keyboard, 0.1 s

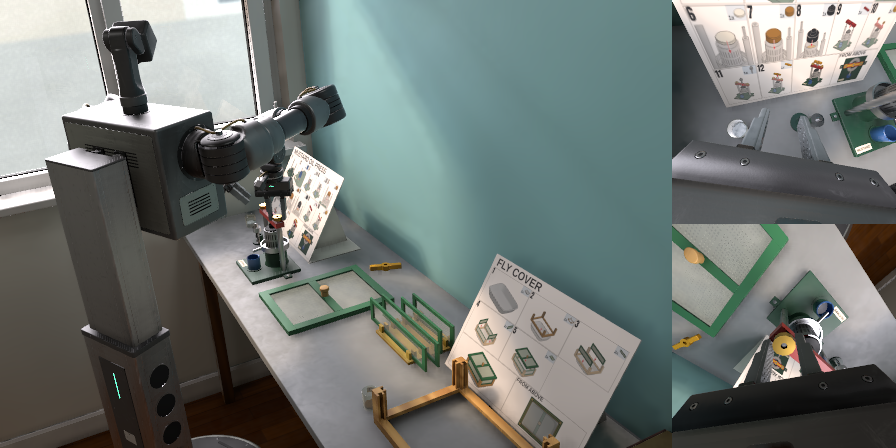R -241 802 1874, 0 100 0, -99 0 14, 31. L -383 854 2175, 67 74 -1, -1 0 -100, 40. Base. Camera 1002, -3 41 91, 100 7 0

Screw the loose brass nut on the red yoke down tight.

R> q10 z10
